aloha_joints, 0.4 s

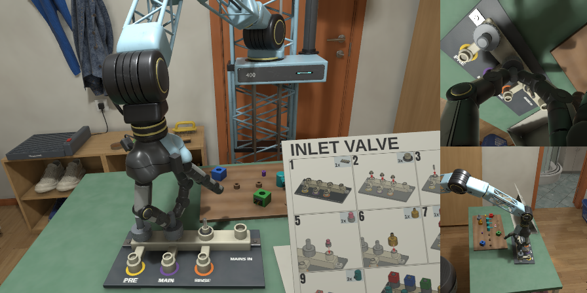R joints 31 62 30 66 -28 63 -144, 865 -226 95, -5 5 -100, -80 60 7, 9, tips 0 -17 175, 30 115 165, 0 15 177, -30 113 166. Torso joints 555. Base. Camera 1335 -63 458, -90 -10 -42, -9 99 -6
[0.546, 1.089, 0.520, 1.144, -0.482, 1.091, -2.514, 0.06, 0.000, -0.017, 0.175, 0.030, 0.115, 0.165, 0.000, 0.015, 0.177, -0.030, 0.113, 0.166, 0.555, 0.000, 0.000, 0.000]

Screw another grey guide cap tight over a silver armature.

[0.503, 1.045, 0.392, 1.182, -0.315, 1.011, -1.894, 0.00, 0.000, -0.004, 0.169, 0.030, 0.102, 0.173, 0.000, -0.007, 0.167, -0.030, 0.108, 0.169, 0.555, 0.000, 0.000, -0.001]
